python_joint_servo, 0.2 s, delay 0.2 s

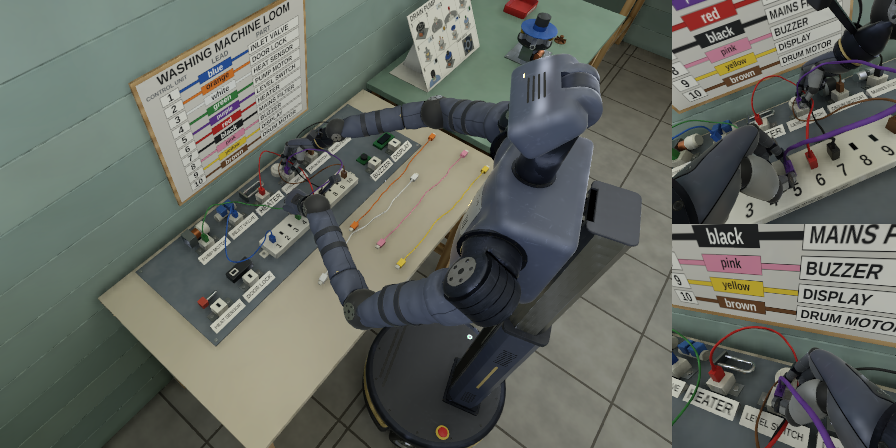R joints 52 34 -70 56 68 -21 46, 710 -223 54, 17 55 -82, 96 -27 1, 4, tips 16 33 124, 16 60 125, 7 45 63, -10 43 56, -22 42 51. L joints 35 3 -49 73 20 -52 40, 583 -96 58, -3 -34 -94, -97 24 -5, 4, tips 16 -34 124, 16 -61 125, 7 -45 63, -10 -42 56, -22 -42 51. Torso joints 783. Base. Camera 164 679 1194, 22 -54 -81, -91 -41 3
right.servo_j([0.909, 0.598, -1.227, 0.970, 1.188, -0.361, 0.802])
right.gripper.move(0.004)
right.move_thumb(0.016, 0.033, 0.124)
right.move_index(0.016, 0.060, 0.125)
right.move_middle(0.007, 0.045, 0.063)
right.move_ring(-0.010, 0.043, 0.056)
right.move_little(-0.022, 0.042, 0.051)
left.servo_j([0.610, 0.045, -0.863, 1.272, 0.345, -0.901, 0.704])
left.gripper.move(0.004)
left.move_thumb(0.016, -0.034, 0.124)
left.move_index(0.016, -0.061, 0.125)
left.move_middle(0.007, -0.045, 0.063)
left.move_ring(-0.010, -0.042, 0.056)
left.move_little(-0.022, -0.042, 0.051)
torso.move(0.783)
base.move(0.000, 0.000, 0.000)

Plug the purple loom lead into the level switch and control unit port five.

right.servo_j([0.907, 0.596, -1.225, 0.970, 1.180, -0.360, 0.807])
right.gripper.move(0.018)
right.move_thumb(0.015, 0.023, 0.124)
right.move_index(0.015, 0.071, 0.125)
right.move_middle(0.006, 0.043, 0.070)
right.move_ring(-0.010, 0.040, 0.065)
right.move_little(-0.022, 0.039, 0.059)
left.servo_j([0.605, 0.049, -0.862, 1.279, 0.343, -0.901, 0.704])
left.gripper.move(0.018)
left.move_thumb(0.015, -0.023, 0.124)
left.move_index(0.015, -0.070, 0.125)
left.move_middle(0.006, -0.043, 0.075)
left.move_ring(-0.010, -0.040, 0.064)
left.move_little(-0.021, -0.039, 0.059)
